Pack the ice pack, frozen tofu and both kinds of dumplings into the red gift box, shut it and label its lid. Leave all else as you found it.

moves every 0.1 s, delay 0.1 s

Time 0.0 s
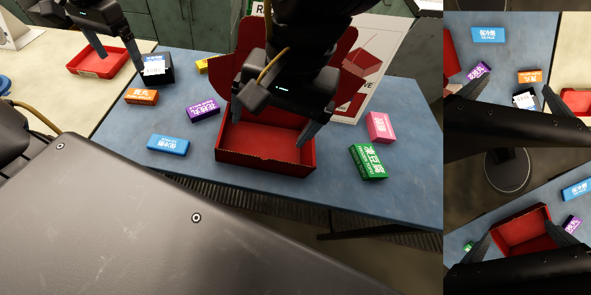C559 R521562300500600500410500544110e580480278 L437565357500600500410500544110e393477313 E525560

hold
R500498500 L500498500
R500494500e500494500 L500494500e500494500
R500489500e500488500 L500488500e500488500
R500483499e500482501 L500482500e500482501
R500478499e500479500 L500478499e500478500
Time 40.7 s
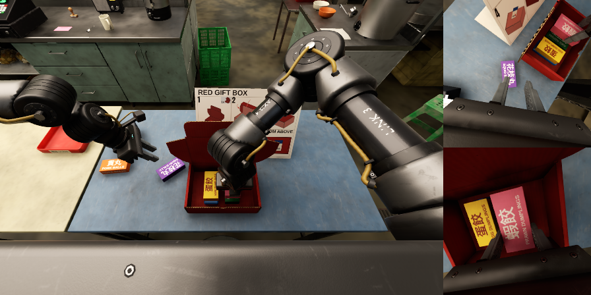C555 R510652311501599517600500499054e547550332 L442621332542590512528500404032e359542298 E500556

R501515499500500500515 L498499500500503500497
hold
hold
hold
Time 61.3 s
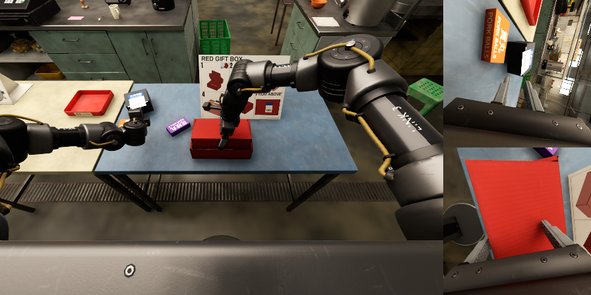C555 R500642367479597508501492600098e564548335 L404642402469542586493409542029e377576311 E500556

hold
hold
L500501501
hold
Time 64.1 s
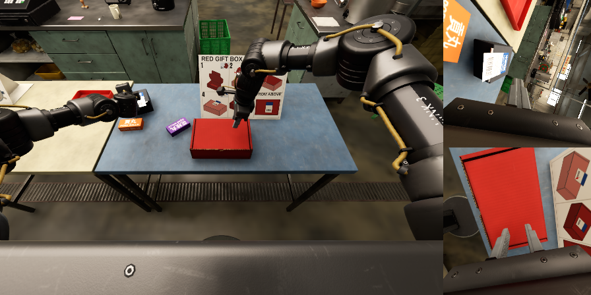C555 R517632377484598511501489599019e572539334 L396625417465540584484409537000e376570312 E500556

R521500518510501498481
R517499515509500498500
R512499510506500499500
R505499505
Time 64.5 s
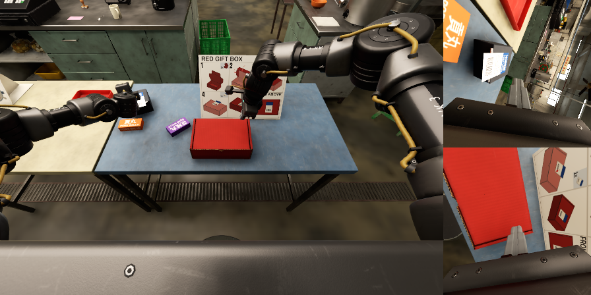C555 R524632383486596523501477597000e578539333 L396625417465540584484409537000e376570312 E500556

hold
R500500500
hold
L500501500500500500510
L501506498500500500508
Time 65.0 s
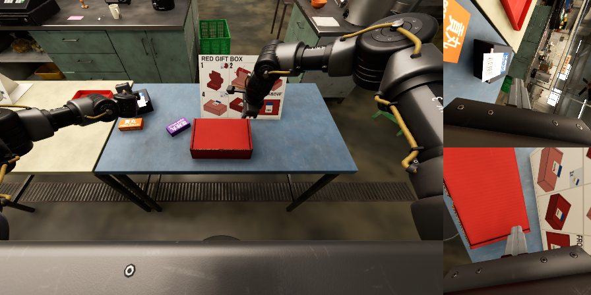C555 R524632384486596523501476597000e578539333 L396625417465540584484409537000e376570312 E500556

L502513496500500500520
L504523494
L505532492500500500524e508512502
L505537492e511514503
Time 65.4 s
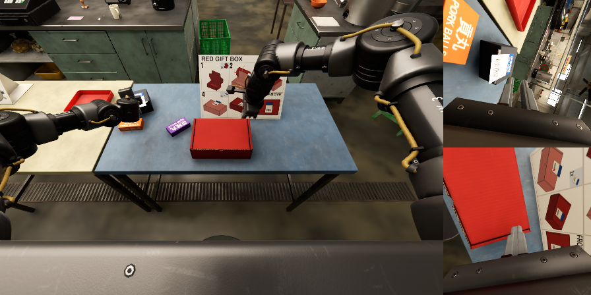C555 R524632383486596523501477597000e578539333 L398633415465541584484409537030e378574312 E500556

L504535495e512514503
L500531501
L498526507
L494515513
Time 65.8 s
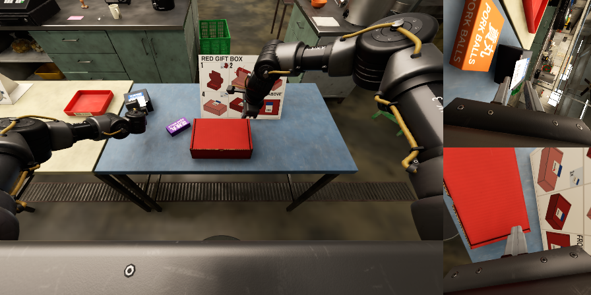C555 R524632383486596523501477597000e578539333 L398646415465540584484409537030e384580314 E500556

L494507515
L493500515
L495499512
L497498507
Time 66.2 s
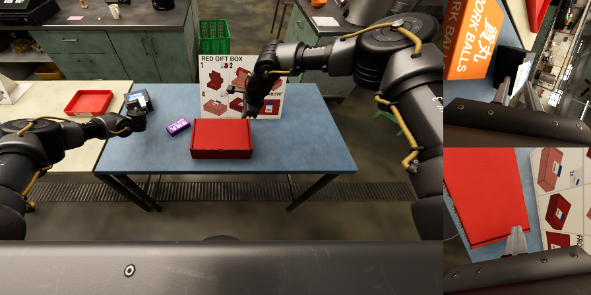C555 R524632383486596523501477597000e578539333 L395647421465540584484409537030e388582316 E500556

L499499503
hold
L500500500500500500470
hold
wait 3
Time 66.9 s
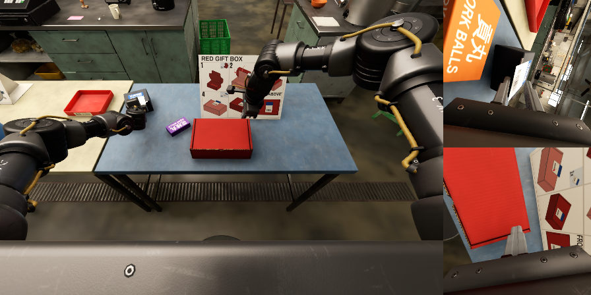C555 R524632383486596523501477597000e578539333 L395647422465541584484409537029e389582316 E500556

hold
hold
hold
L500503499
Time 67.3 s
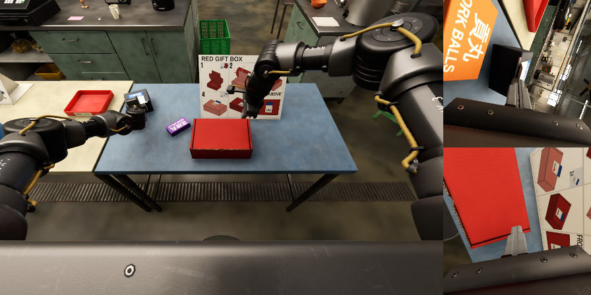C555 R524632384486596524501476597000e578539333 L395646422465540585485408536000e389582316 E500556

L500498499
L501491499
L501481498
L501471497
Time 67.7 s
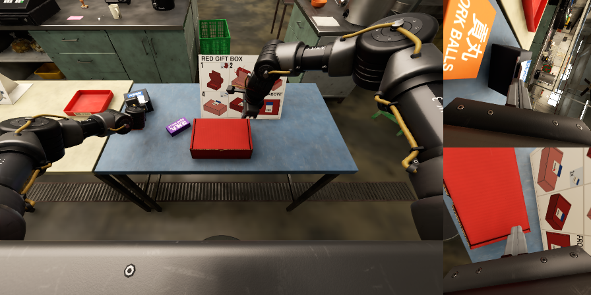C555 R524632383486596523501477597000e578539333 L395642421465540584484409537000e387579315 E500556

L502463494e481477496
L503458494
L502463494
L502475496
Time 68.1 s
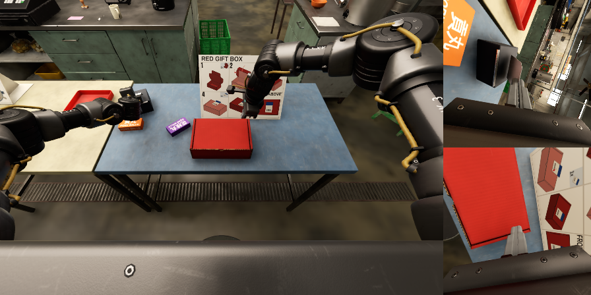C555 R524632384486596523501477597000e578539333 L396627419465541584484409537000e379571314 E500556

L501486498
hold
hold
hold
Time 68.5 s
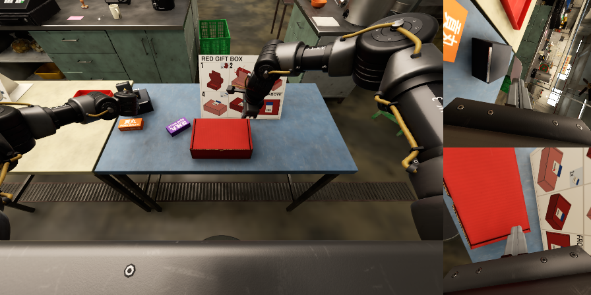C555 R524632383486596523501477597000e578539333 L396625419465541584484409537000e378569313 E500556

L508500497500501500500
L518500492500502500500
L534500486500504500500
L546500481500505500500e505501504
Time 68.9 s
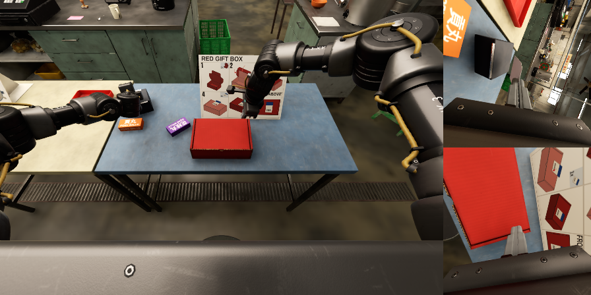C555 R524632383486596523501477597000e578539333 L403625416467541585485409538000e378570313 E500556

L555500477500506500500e509503506
L558500476500506500500e512503508
L560501475500506500500e515505509
L558500475500506500500e517506510
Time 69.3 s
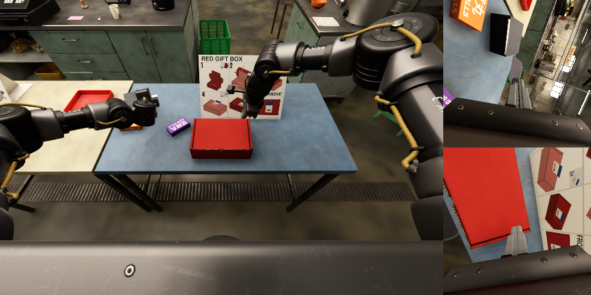C555 R524632383486596523501477597000e578539333 L426625406475541588488409539000e382571316 E500556

L558501475500506500500e520507511
L560500475500506500500e524508513
L560500475500506500500
L559499476500506500500
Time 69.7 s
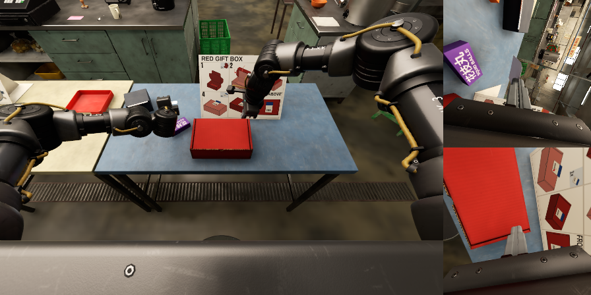C555 R524632383486596523501477597000e578539333 L449625396482541590492409540000e391574321 E500556

L559500475500506500500
L558500475500506500500
L559501475500507500500
L558500475500507500500
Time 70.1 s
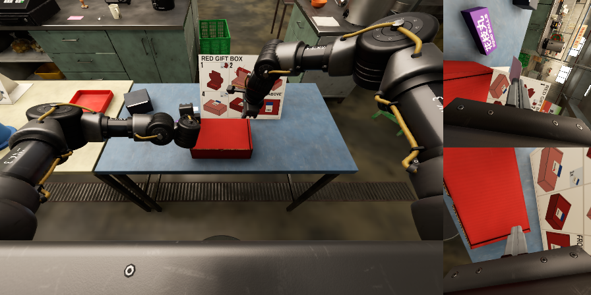C555 R524632383486596523501477597000e578539333 L473625385490541591495409540000e405578325 E500556

L559500475500506500500
L558500475500506500500
L557501476500506500500
R499500500 L549503478500506500500
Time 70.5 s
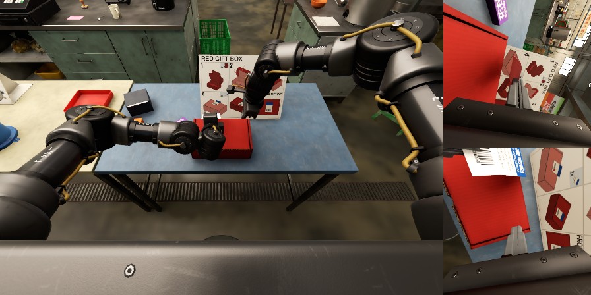C555 R524632383486596523501477597000e578539333 L495625375498541591499409541000e422583327 E500556

R494502501 L535512482
R487504501 L518520487500502500500
R476507503 L506524489
R466510505 L501523488
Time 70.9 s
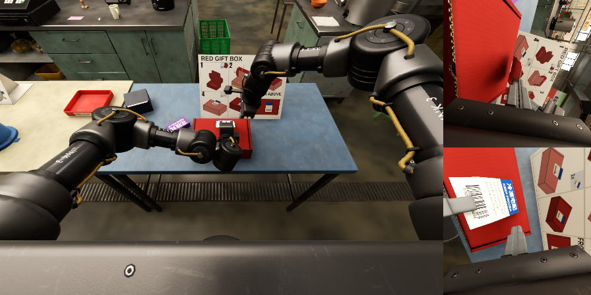C555 R519633384486596523502477597000e573540334 L505632369501541591501409541000e431584328 E500556

R461513505 L499523488
R462514505 L500524489
R471518503 L501522492
R482521501 L500518495
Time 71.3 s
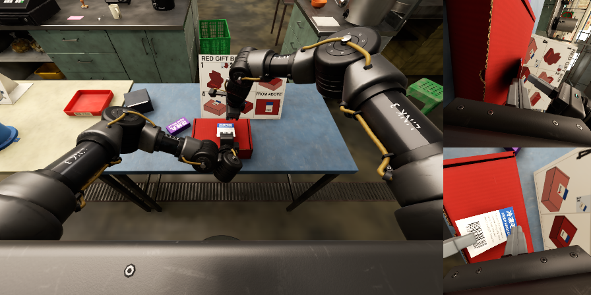C555 R505640386486596523501477597000e558546334 L505642365501540591500409540000e436585327 E500556

R492522500 L500511497
R497518500
R500514499
R501510499
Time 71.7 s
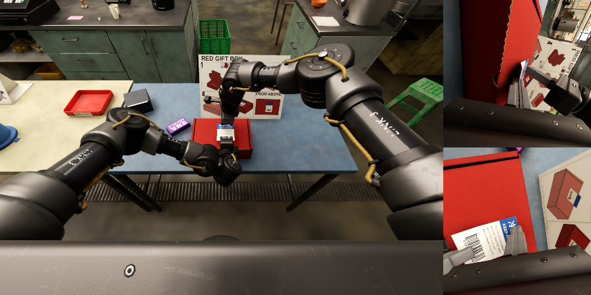C555 R503646386486596523501477597000e554552333 L505644364501541591500409541000e437586327 E500556

R501508499
hold
hold
L500499500500500500514
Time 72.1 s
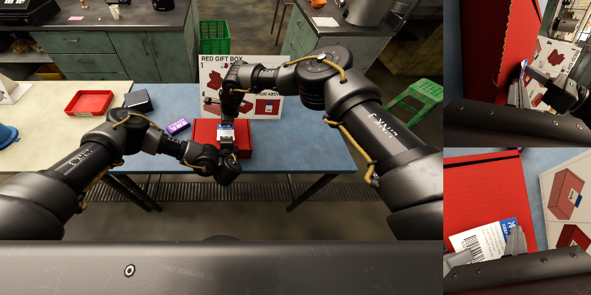C555 R503647387486596524502476597000e554552334 L505644365501540591500409540000e437586327 E500556

R501506500 L500497499
R501500499 L500497493
R501494495 L499497487499500500515
R501493482 L494496482
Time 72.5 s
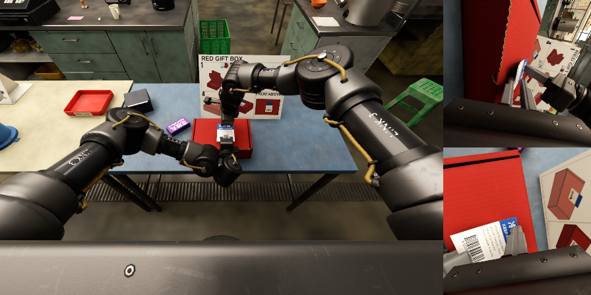C555 R503645385486596523501477597000e555551333 L505642361501541591500409541019e437586326 E500556

R500495470 L487493482500500500517
R500504473 L472488485
R500511487 L458484491500500500521
R499511497 L449482495
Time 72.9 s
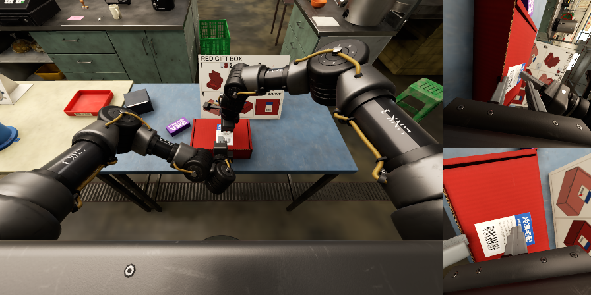C555 R503647377486596524502476597000e560551335 L495638356502541591501409541050e427583329 E500556

R498504500 L447482496500499500521
R499498499 L447481496e460468503
R499493496 L447481496500500500521e460465501
R499492482 L446480495e454470495
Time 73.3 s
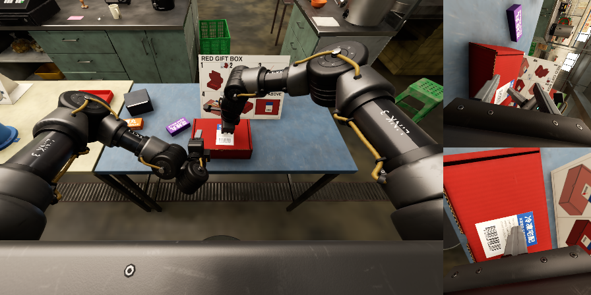C555 R503646376486596523501477597000e560550334 L474631354502541591500409541085e411570329 E500556

R500496470 L446481494500500500519e451478489
R500505473 L448481494e448483482
R500512487 L453482495500499501507e453486481
R500512497 L463487497e464489484
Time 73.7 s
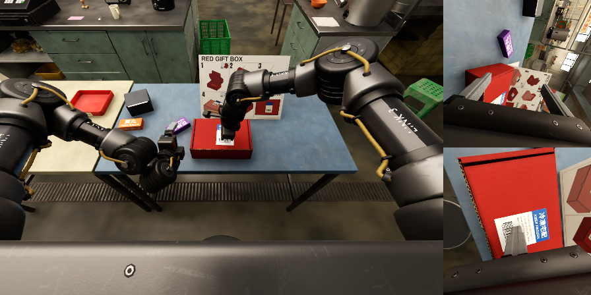C555 R503647368486596524502476597000e564550335 L452623352501541591501409541110e391562324 E500556

L476492499e477493489
L488496500e487499493
hold
L499501501500500500500
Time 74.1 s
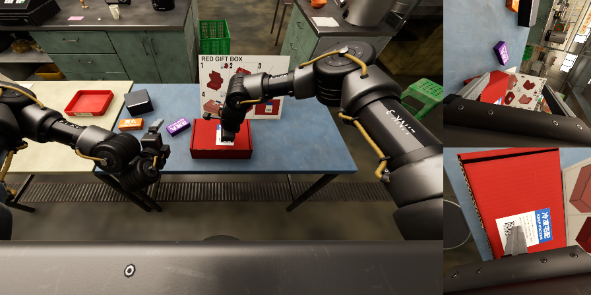C555 R503647367486596524501476597000e563550335 L448621351501541591501409541110e385561321 E500556

hold
hold
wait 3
L500501501
hold
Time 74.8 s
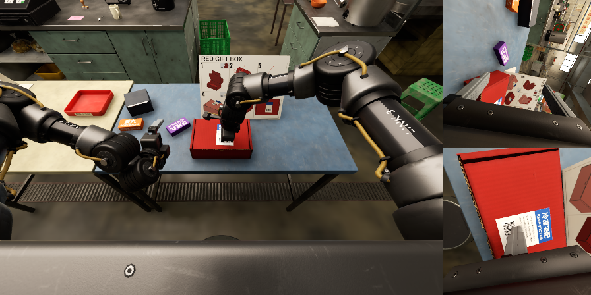C555 R503647367486596524501476597000e563550335 L448621351501541591501409541110e385560321 E500556

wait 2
R500498501
R501489501499500500510
R505476501499501500508 L500500501
R511467499499502501523
R524470498497504502500
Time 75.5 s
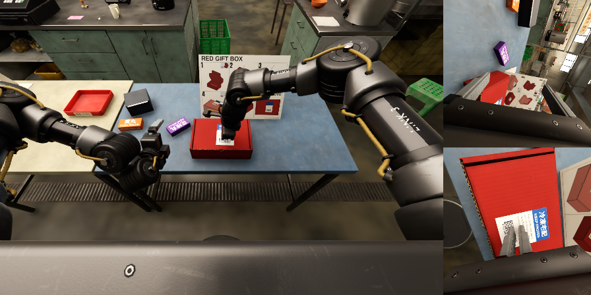C555 R504641367487596523502477597010e567545334 L448622351501541591501409541110e385560320 E500556

R536477498495507502535
R544482499494508502500
R545483499494509503526
R545484498494509503500
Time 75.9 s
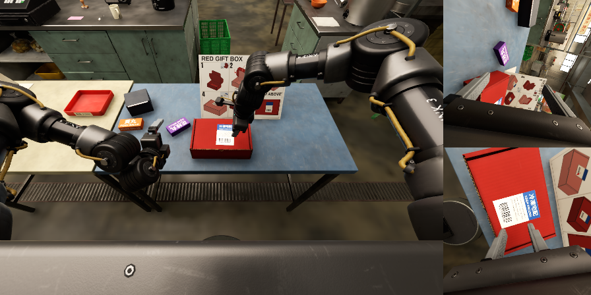C555 R518632366485597518512483598051e583539332 L448621351501541591501409541110e385560321 E500556

R545483498494509503526
R544482498494508503500
R545482498493508503525e536487486
R544483498493509502500
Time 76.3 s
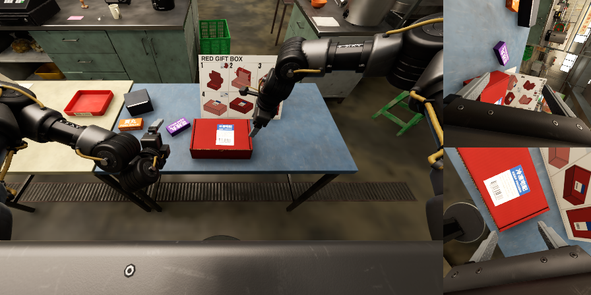C555 R538624365482598512526493596098e599535327 L448621351501541591501409541110e385560321 E500556

R542484498494508502512
R532488498496506502500
R521491499497504501500
R510496500
